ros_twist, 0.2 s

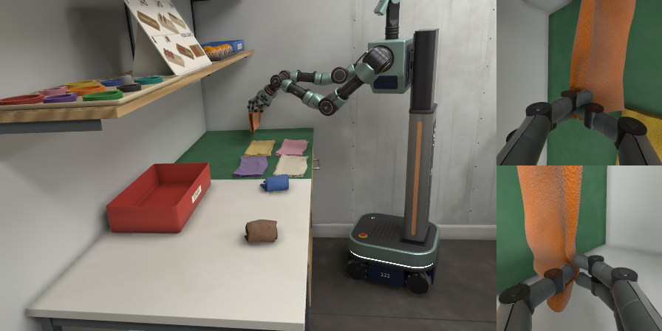R 825 3 178, 69 24 -69, 65 23 73, 0, tips 0 -14 143, 12 1 146, -12 2 144. L 766 181 177, 70 5 -71, -68 -24 -69, 0, tips 0 1 141, 12 8 142, -12 -14 145. Base. Camera -352 2163 630, 48 -81 -32, -87 -49 -7

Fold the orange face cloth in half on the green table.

right_twist: {linear: {x: 0.000, y: 0.000, z: 0.000}, angular: {x: 0.00, y: 0.00, z: 0.00}}
right_gripper: {position: 0.000}
right_thumb: {thumb_x: 0.000, thumb_y: 0.000, thumb_z: 0.000}
right_index: {index_x: 0.000, index_y: 0.000, index_z: 0.000}
right_middle: {middle_x: 0.000, middle_y: 0.000, middle_z: 0.000}
left_twist: {linear: {x: 0.000, y: 0.000, z: 0.000}, angular: {x: 0.00, y: 0.00, z: 0.00}}
left_gripper: {position: 0.000}
left_thumb: {thumb_x: 0.000, thumb_y: 0.000, thumb_z: 0.000}
left_index: {index_x: 0.000, index_y: 0.000, index_z: 0.000}
left_middle: {middle_x: 0.000, middle_y: 0.000, middle_z: 0.000}
cmd_vel: {linear: {x: 0.000, y: 0.000}, angular: {z: 0.00}}
